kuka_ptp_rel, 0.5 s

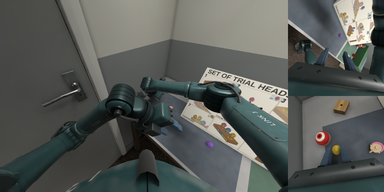R joints 81 7 -98 64 -131 85 110, 620 -83 34, 48 -38 -79, -69 -72 -6, 27. L joints 47 13 -52 132 -118 89 -93, 284 -88 172, 4 -71 -70, -13 -70 70, 46. Torso joints 319. Base. Camera 109 3 476, 76 2 -66, 2 -100 0

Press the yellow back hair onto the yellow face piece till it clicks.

R: PTP_REL {A1 3.96, A2 1.40, A3 2.04, A4 7.05, A5 2.01, A6 6.18, A7 1.53}
R: GRIP(19.2)
L: PTP_REL {A1 -0.03, A2 -0.02, A3 -0.16, A4 0.61, A5 -0.32, A6 0.17, A7 0.43}
SET_base({forward 0.3, left 0.2, turn_left 0.01})
